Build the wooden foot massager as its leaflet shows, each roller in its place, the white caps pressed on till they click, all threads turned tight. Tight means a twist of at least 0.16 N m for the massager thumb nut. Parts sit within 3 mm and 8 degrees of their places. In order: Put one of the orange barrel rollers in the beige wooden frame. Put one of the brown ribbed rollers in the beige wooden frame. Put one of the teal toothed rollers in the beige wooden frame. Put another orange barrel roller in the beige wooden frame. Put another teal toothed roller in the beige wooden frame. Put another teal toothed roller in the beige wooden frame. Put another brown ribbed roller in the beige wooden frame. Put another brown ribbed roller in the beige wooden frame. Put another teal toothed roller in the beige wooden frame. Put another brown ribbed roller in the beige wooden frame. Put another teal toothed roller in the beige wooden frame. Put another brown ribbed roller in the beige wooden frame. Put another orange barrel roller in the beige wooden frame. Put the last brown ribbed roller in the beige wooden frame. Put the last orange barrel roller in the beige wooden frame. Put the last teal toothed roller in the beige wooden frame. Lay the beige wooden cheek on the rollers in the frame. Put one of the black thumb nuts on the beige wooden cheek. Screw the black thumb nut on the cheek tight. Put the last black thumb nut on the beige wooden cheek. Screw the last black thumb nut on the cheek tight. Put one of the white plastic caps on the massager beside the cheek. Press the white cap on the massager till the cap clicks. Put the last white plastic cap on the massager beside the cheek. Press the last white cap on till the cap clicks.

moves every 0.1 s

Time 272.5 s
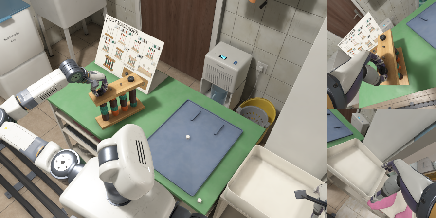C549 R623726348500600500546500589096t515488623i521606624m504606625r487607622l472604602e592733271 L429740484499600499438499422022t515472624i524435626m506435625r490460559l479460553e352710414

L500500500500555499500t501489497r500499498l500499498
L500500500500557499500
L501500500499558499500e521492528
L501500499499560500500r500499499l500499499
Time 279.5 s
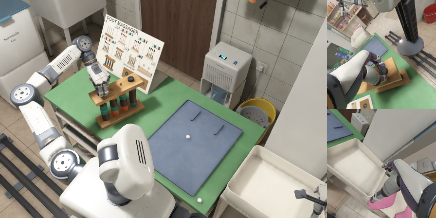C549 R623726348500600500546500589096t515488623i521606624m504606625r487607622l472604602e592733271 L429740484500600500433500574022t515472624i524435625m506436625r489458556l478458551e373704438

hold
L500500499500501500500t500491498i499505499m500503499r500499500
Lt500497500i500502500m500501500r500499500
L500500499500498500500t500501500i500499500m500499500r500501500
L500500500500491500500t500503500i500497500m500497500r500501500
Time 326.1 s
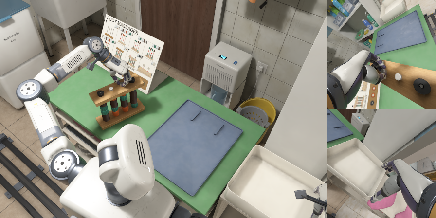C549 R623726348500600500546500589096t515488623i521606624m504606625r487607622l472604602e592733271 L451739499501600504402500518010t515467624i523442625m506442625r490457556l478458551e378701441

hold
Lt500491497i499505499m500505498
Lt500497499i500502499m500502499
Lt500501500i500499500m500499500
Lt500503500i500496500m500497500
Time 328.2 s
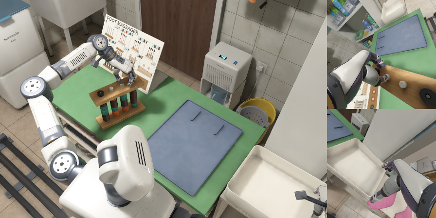C549 R623726348500600500546500589096t515488623i521606624m504606625r487607622l472604602e592733271 L456737497500600501402500518025t514474624i524434625m506433625r490460566l479461559e382699444

L496494502
L489495503t500498501
L483499503
L486509502t500501500
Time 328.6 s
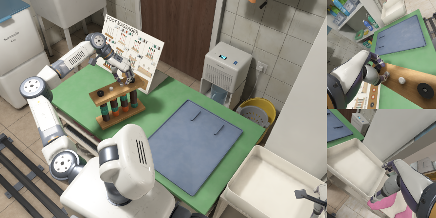C549 R623726348500600500546500589096t515488623i521606624m504606625r487607622l472604602e592733271 L453736499500600500402500518023t515472625i524434625m506433625r490460566l479461559e381700443

L494515501
L500513501
hold
hold
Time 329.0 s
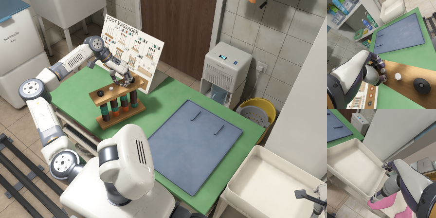C549 R623726348500600500546500589096t515488623i521606624m504606625r487607622l472604602e592733271 L451740499500600500402500518024t515473624i524434625m506433625r490460566l479461559e380701442

hold
hold
hold
Lt500495500i500504500m500505500
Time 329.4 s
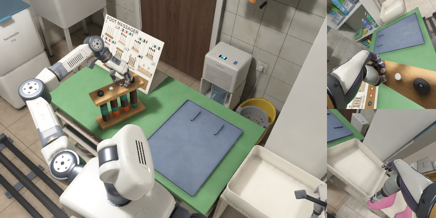C549 R623726348500600500546500589096t515488623i521606624m504606625r487607622l472604602e592733271 L451740499500600500402500518024t515473624i524434625m506433625r490460566l479461559e380701442

hold
Li500504500m500505500
Lt500496500i500504500m500505500
Lt500496500i500504500m500505500
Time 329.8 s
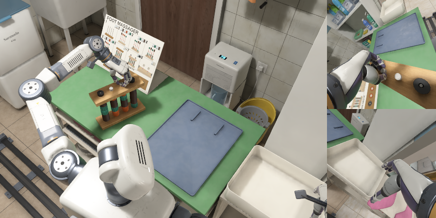C549 R623726348500600500546500589096t515488623i521606624m504606625r487607622l472604602e592733271 L451740499500600500402500518014t515468624i524439625m506439625r490460566l479461559e380701442

Lt500496500i500504500m500505500
Lt500499500i500501500m500501500
L499501500t501493498i499502499m500503498r500500499
L499501500t501486495i499505498m500506496r500500497l500500498
Lt502482493i499507497m500509495l501500497
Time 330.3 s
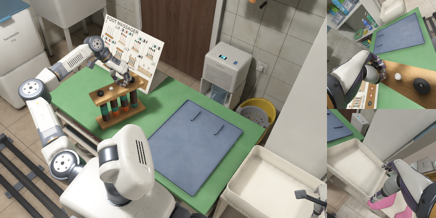C549 R623726348500600500546500589096t515488623i521606624m504606625r487607622l472604602e592733271 L451740499500600500402500518010t515466624i524441625m506441625r490460565l479461558e380701442

L500500500t501484494i499508497m500509496r500500497
L500498500r500500497l501499497
hold
Lr500500497l500500498
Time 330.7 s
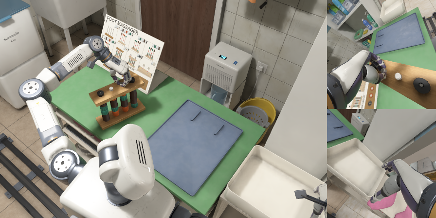C549 R623726348500600500546500589096t515488623i521606624m504606625r487607622l472604602e592733271 L451740499500600500402500518009t515465624i524441625m506441625r491460561l479460555e380701442

Lr500500497l500500498
hold
Lr499499497l500499498
Lt501488496i498506498m499507497
L500499499t500496499i499502499m500502499r500500501l500500501
L500500499t500501500i500499500m500499500
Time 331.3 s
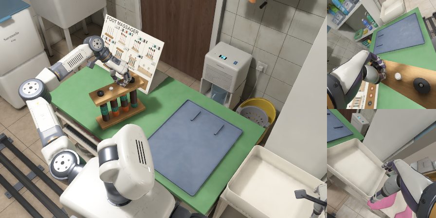C549 R623726348500600500546500589096t515488623i521606624m504606625r487607622l472604602e592733271 L451740499500600500402500518010t515466624i524441625m506441625r490459558l479460552e380701442

Lt500503500i501497500m501497500
L500497500t500505500i501495500m500495500
L500489500t500517500i500483500m500482500r500500502l500500502
L500479498t500523500i499478500m500475499r500500504l501501503
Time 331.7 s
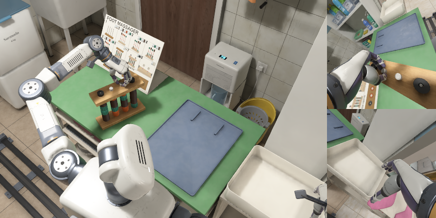C549 R623726348500600500546500589096t515488623i521606624m504606625r487607622l472604602e592733271 L451738499500600500402500518024t515472624i525434625m506434625r491460560l479460554e380701442

L498469490t500518500m500481499l501502503e497488497
L496463481m500492500r499499503l500501503e490486491
L493461469i500497500r500500502l500500502
L491462461r500500502
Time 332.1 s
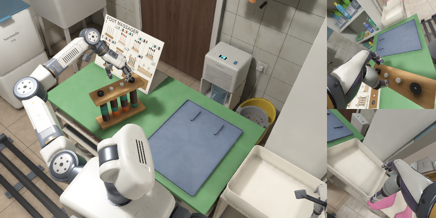C549 R623726348500600500546500589096t515488623i521606624m504606625r487607622l472604602e592733270 L450725492500600500402500518060t515490624i524416625m506415625r490460564l479462558e377696439

L491464459r500500502l500499501
L492467462
L493474469l500500501
L495481478
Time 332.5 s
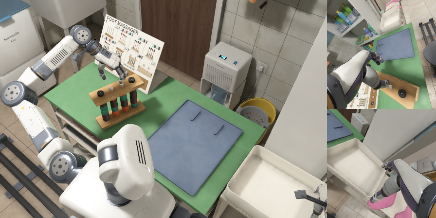C549 R623726348500600500546500589096t515488623i521606624m504606625r487607622l472604602e592733271 L447712477500600501402500518060t515491624i524416625m506416625r490460566l479461559e370696434

L498489488
hold
L500500500
hold
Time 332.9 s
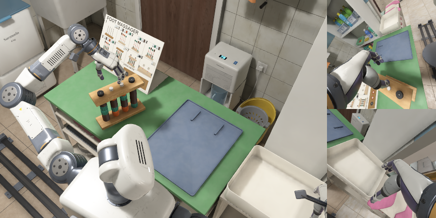C549 R623726348500600500546500589096t515488623i521606624m504606625r487607622l472604602e592733271 L446709474500600500402500518060t515491624i524416625m506416625r490460566l479461560e369695433

hold
hold
hold
hold
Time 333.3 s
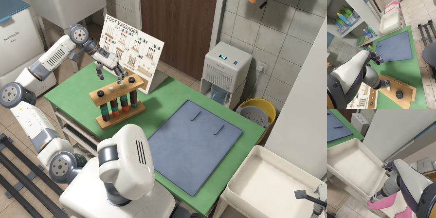C549 R623726348500600500546500589096t515488623i521606624m504606625r487607622l472604602e592733271 L446709474500600500402500518060t515491624i524416625m506416625r490460566l479461560e369696433

hold
hold
hold
